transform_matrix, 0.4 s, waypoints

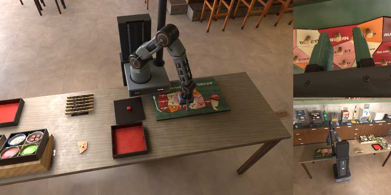R 336 252 90, 0 1 -100, 0 -100 -1, 32. Base. Camera 1076 -150 1148, -63 12 -77, 19 98 0
matrix: 1.000 0.000 -0.003 0.336 0.000 -1.000 0.005 0.252 -0.003 -0.005 -1.000 0.090; gripper: 0.032
base: 0.000 0.000 0.000

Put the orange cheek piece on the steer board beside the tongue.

matrix: 1.000 0.012 -0.002 0.421 0.012 -1.000 -0.001 0.118 -0.002 0.001 -1.000 0.090
